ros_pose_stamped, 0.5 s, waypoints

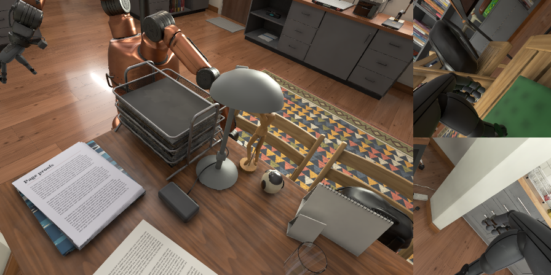R 598 69 894, 0 0 -100, 100 0 0, 81, tips 13 -10 103, 18 89 104, 3 90 105, -11 90 102. L 4 824 496, -1 34 -94, 4 -94 -34, 60, tips 13 -3 104, 17 -75 105, 4 -76 105, -10 -76 102. Camera 733 1039 1414, -58 -41 -70, -67 73 12
right_pose: {position: {x: 0.5984, y: 0.0686, z: 0.8942}, orientation: {x: 0.707, y: 0.707, z: 0.000, w: 0.000}}
right_gripper: {position: 0.0806}
right_thumb: {thumb_x: 0.0125, thumb_y: -0.0103, thumb_z: 0.1033}
right_index: {index_x: 0.0178, index_y: 0.0890, index_z: 0.1043}
right_middle: {middle_x: 0.0033, middle_y: 0.0896, middle_z: 0.1053}
right_ring: {ring_x: -0.0106, ring_y: 0.0899, ring_z: 0.1022}
left_pose: {position: {x: 0.0041, y: 0.8241, z: 0.4962}, orientation: {x: -0.984, y: -0.021, z: 0.003, w: 0.175}}
left_gripper: {position: 0.0599}
left_thumb: {thumb_x: 0.0129, thumb_y: -0.0032, thumb_z: 0.1045}
left_index: {index_x: 0.0171, index_y: -0.0754, index_z: 0.1052}
left_middle: {middle_x: 0.0035, middle_y: -0.0758, middle_z: 0.1055}
left_ring: {ring_x: -0.0104, ring_y: -0.0760, ring_z: 0.1024}

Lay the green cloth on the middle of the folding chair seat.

left_pose: {position: {x: 0.0044, y: 0.8208, z: 0.5764}, orientation: {x: -0.984, y: -0.021, z: 0.003, w: 0.175}}
left_gripper: {position: 0.0600}
left_thumb: {thumb_x: 0.0129, thumb_y: -0.0025, thumb_z: 0.1050}
left_index: {index_x: 0.0172, index_y: -0.0752, index_z: 0.1053}
left_middle: {middle_x: 0.0039, middle_y: -0.0765, middle_z: 0.1053}
left_ring: {ring_x: -0.0103, ring_y: -0.0756, ring_z: 0.1022}
